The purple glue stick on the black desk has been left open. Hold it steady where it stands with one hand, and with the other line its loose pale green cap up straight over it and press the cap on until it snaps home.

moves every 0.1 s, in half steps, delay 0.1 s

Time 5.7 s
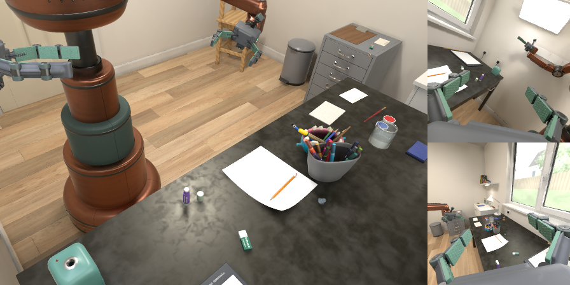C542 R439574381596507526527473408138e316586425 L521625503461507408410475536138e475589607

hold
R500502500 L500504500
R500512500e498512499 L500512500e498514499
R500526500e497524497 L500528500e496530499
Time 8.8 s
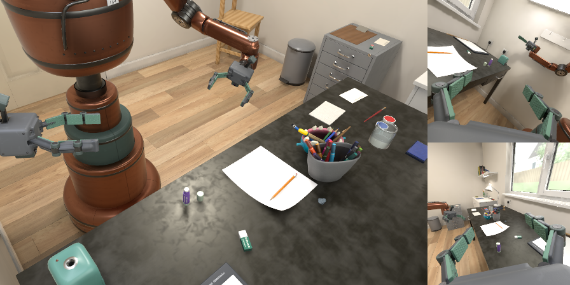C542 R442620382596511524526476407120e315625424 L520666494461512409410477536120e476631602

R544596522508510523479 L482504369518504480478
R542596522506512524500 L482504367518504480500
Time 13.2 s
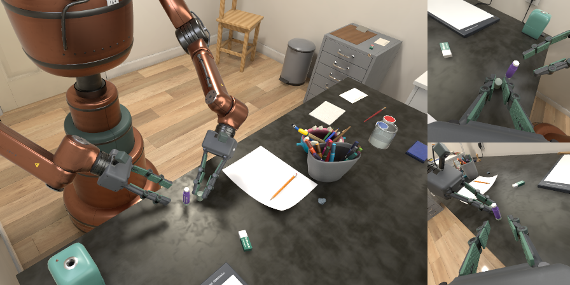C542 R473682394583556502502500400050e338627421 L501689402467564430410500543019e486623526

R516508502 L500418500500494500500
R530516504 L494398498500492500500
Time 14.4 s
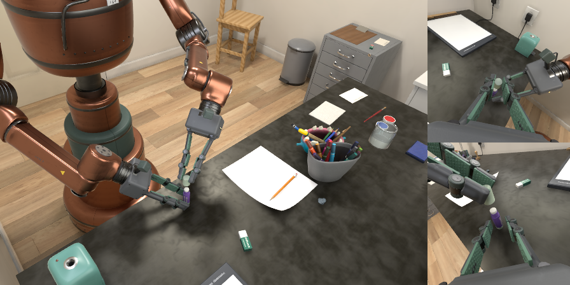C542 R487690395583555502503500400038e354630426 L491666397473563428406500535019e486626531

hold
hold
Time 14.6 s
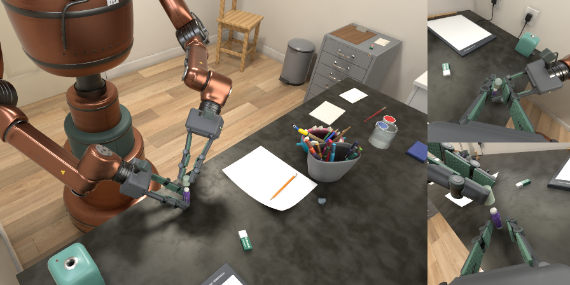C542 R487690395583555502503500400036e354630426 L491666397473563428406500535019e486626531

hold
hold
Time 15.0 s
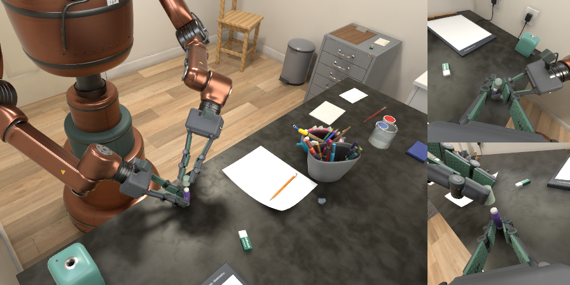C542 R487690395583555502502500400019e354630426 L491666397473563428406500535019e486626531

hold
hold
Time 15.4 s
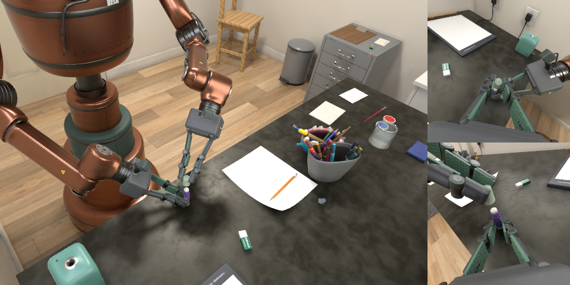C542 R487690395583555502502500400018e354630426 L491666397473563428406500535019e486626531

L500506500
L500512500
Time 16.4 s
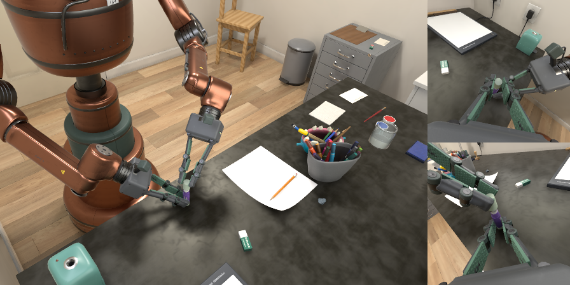C542 R486690395583555502502500400018e354630426 L491671396473563428406500535019e485626531

L499514502
L500516500
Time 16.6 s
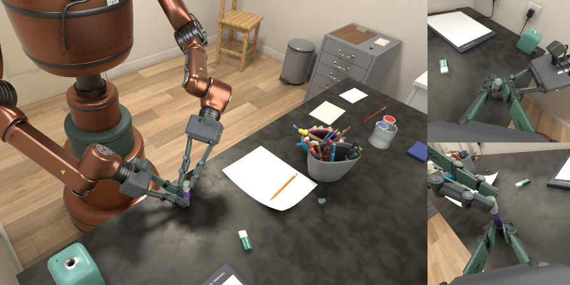C542 R486690395583555502502500400018e354630426 L491672397473563428406500535019e484626531

L500516500
L500516500
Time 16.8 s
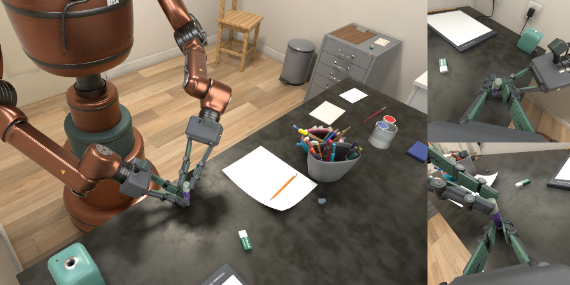C542 R486690395583555502502500400018e354630426 L491673397473563428406500535019e484627530

L500514500
L499514502
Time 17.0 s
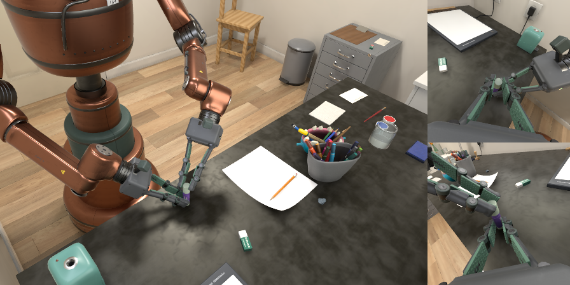C542 R486690395583555502502500400018e354630426 L491675396473563428406500535019e484627530

L499514502
L499514502
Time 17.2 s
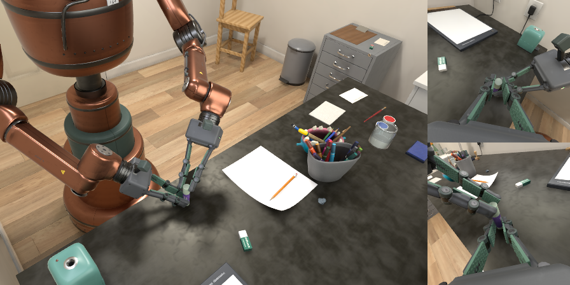C542 R486690395583555502502500400018e354630426 L491676397473563428406500535019e483627530

L500516500
L500520500
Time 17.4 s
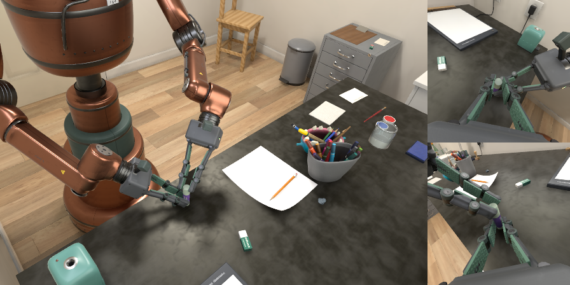C542 R486690395583555502502500400018e354630426 L491676397473563427406500535019e483627530

L499524502
R500500500 L500500500500500500500
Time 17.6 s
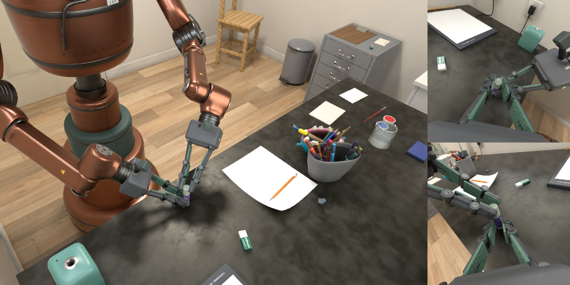C542 R486690395583555502502500400018e354630426 L491676396473563427406500535019e483627530

hold
hold
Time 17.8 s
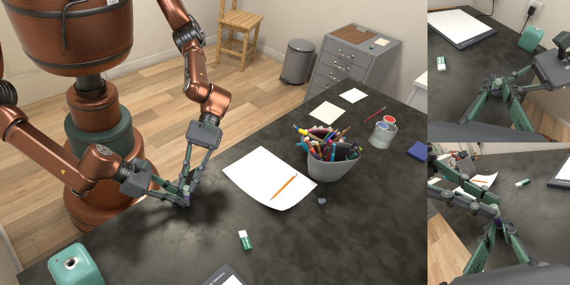C542 R486690395583555502502500400018e354630426 L491676397473562427406500535019e483627530

hold
hold
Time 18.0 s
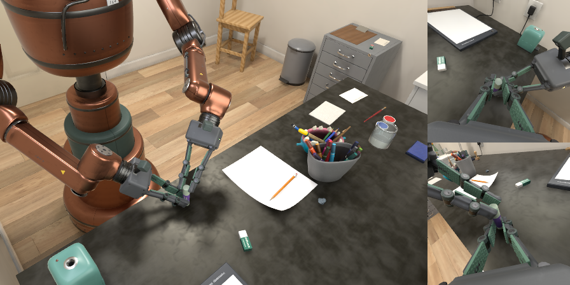C542 R486690395583555502502500400018e354630426 L491676396473563427406500535019e483627530

hold
L499498502502500499500
L499496502
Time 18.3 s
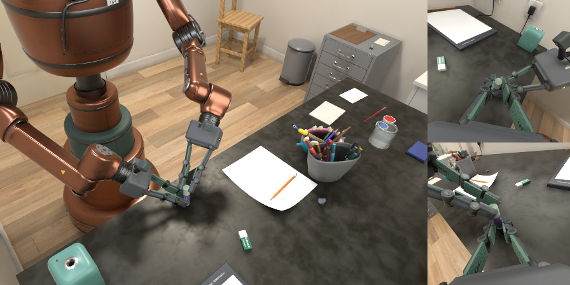C542 R487690395583555502502500400018e354630426 L491676396473563427406500535019e483627530

hold
L500496500502500501500
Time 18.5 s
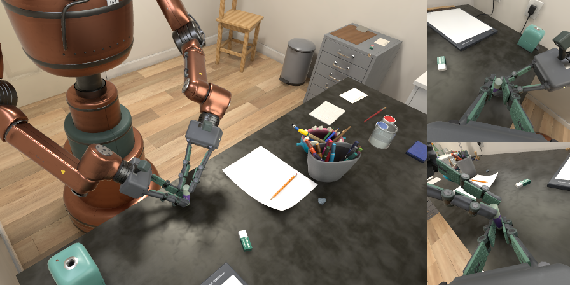C542 R487690395584555502502500400018e354630426 L491676397473563427406501535019e483627530

L500496500
hold
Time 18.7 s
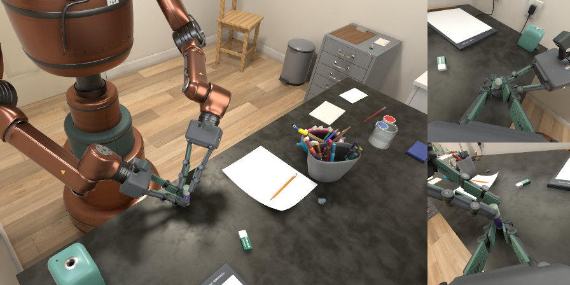C542 R487690395584555502502500400018e354630426 L491676397473563428406500535019e483627530

hold
L499498502500500500514
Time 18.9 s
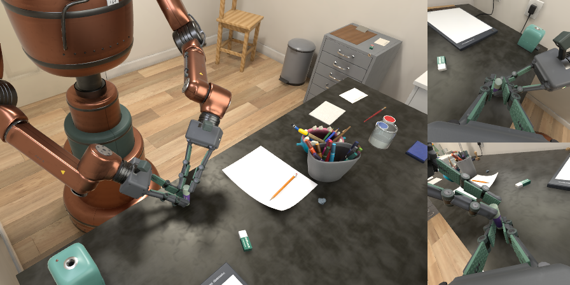C542 R487690395584555502502500400018e354630426 L491676396473564428406500535019e483627530

R500502500500500500516 L499500502
R500500500500500500500
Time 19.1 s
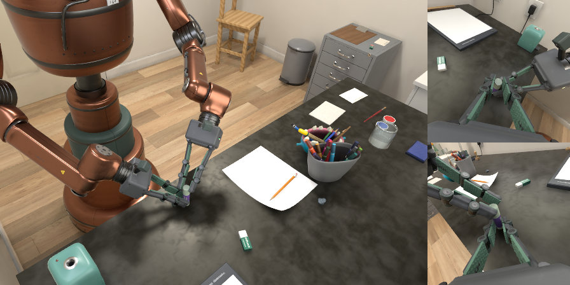C542 R486690395583555502502500400019e354630426 L491676397473563428406500535028e483627530

hold
hold
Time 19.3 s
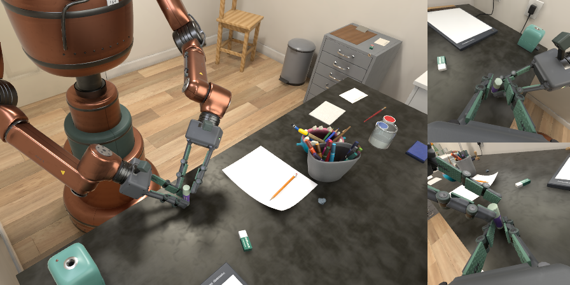C542 R486690395583555502502500400032e354630426 L491676397473564428406500535034e483627530

hold
L500500500
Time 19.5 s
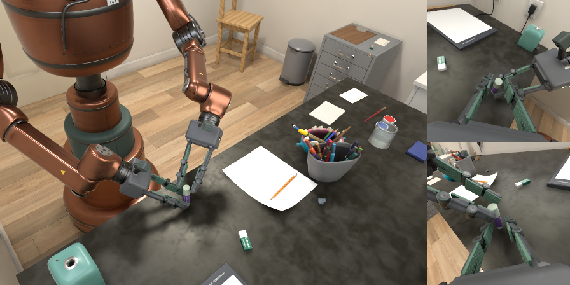C542 R486690395583555502502500400034e354630426 L491676397473564428406500535034e483627530

R498498499500500500514 L501496502500500500515
R482488499 L506482516
R461472500500500500524 L512462532500500500526
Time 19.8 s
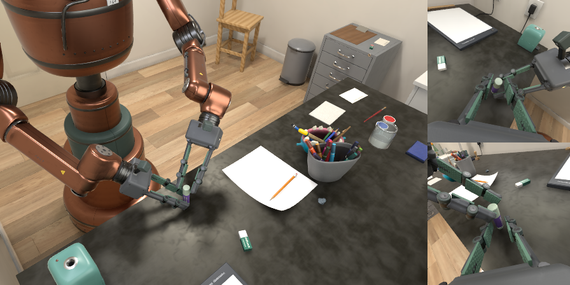C542 R486690394583555502502500400039e353630426 L491676397473564428406500535036e483627531

R436450499 L521436553
R419434499500500500522 L525416567500500500525
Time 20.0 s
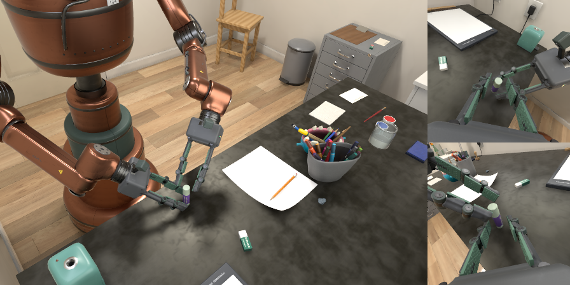C542 R483688394583555502502500400055e347629423 L492673400473564428406500535051e485628535

R419426499 L526408571
R425430500500498500516 L523414566500500500520e538490564
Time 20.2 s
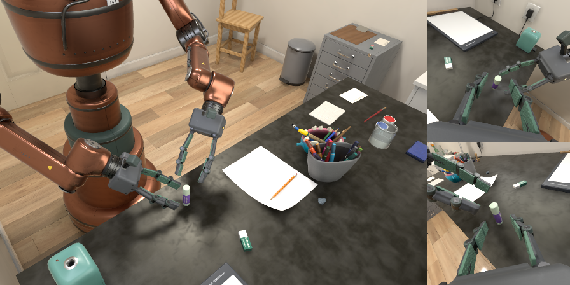C542 R476682394583555501501500400072e338626420 L494666405473564428406501535069e488628541

R442438501 L519428553
R456452501 L514444539
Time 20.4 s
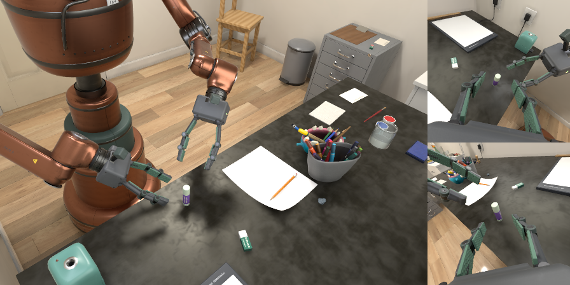C542 R470676394583555501502499400079e332623417 L496659411474564428406501535079e491627545

R473468501 L508466525
R487484501
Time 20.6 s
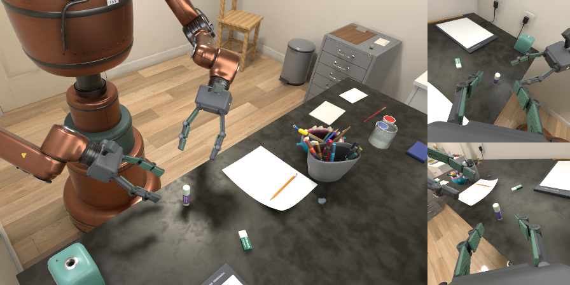C542 R467673394583555501502499400084e328621416 L497654414474564428406501535084e492626548

R496494501502500501500 L501494504
hold
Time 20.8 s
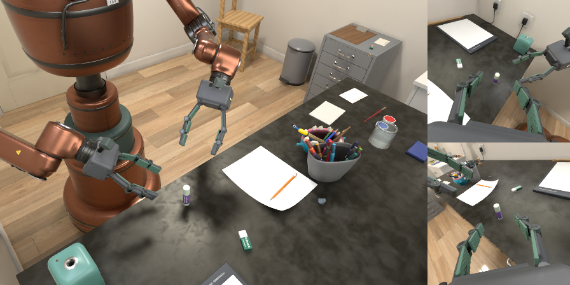C542 R466671394583555502502500400084e328621416 L497653415474564428406501535084e493626548

hold
hold
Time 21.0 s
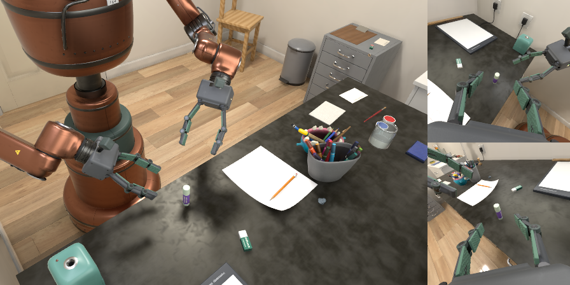C542 R466671394583555502502500400084e328621416 L497653415473564428406500535084e493626548

hold
hold
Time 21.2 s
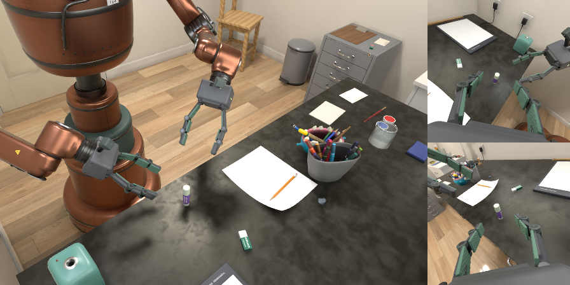C542 R466671394583555502502500400084e328621416 L497653415473564428406500535084e493626548

hold
hold
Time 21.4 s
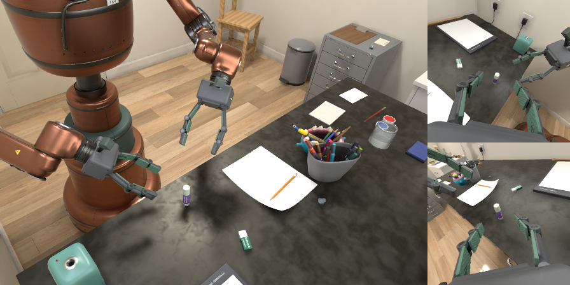C542 R466671394583555502502500400084e328621416 L497653415473564428406500535084e493626548

hold
hold
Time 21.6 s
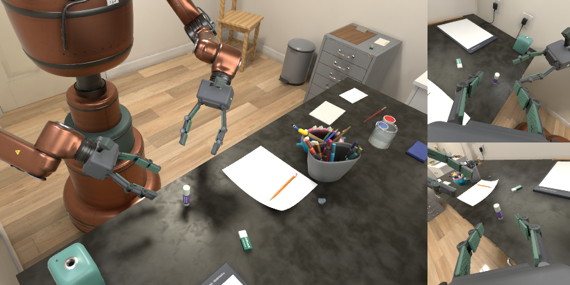C542 R466671394583555502502500400084e328621416 L497653415473564428406500535084e493626548

hold
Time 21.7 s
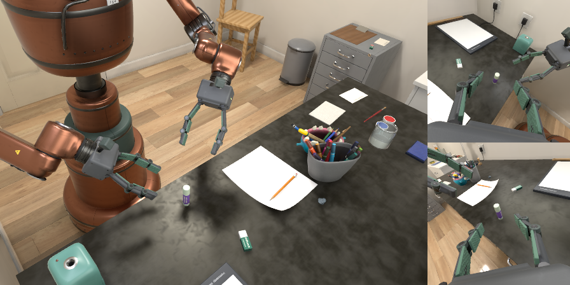C542 R466671394583555502502500400084e328621416 L497653415473564428406500535084e493626548

hold
hold
hold
hold
hold
R500500500
done
